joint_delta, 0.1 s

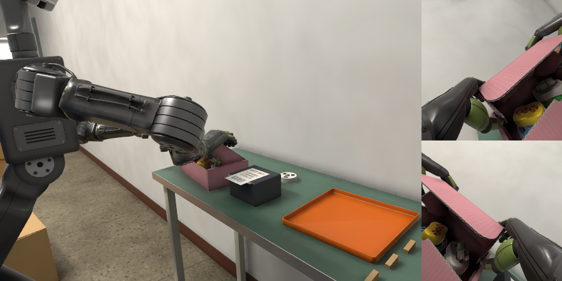R joints 73 50 -110 114 -37 -48 116, 534 -110 119, 65 28 -71, 65 29 70, 50, tips 17 15 125, 21 81 126, 4 80 125, -13 80 122, -27 82 109. L joints 24 42 -46 111 -10 -25 57, 541 103 119, 63 -32 -71, -63 33 -71, 50, tips 17 -15 125, 21 -81 125, 4 -80 125, -12 -80 122, -27 -82 109. Torso joints 409. Base. Camera 28 -983 435, 45 85 -26, 87 -49 -8

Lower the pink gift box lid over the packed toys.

R497500499499501500499500t502500500i500498500m500501500r500500500l500500500 L498501499500502498500499t502501500i500502500m500500500r500500500l500500500 B500500500
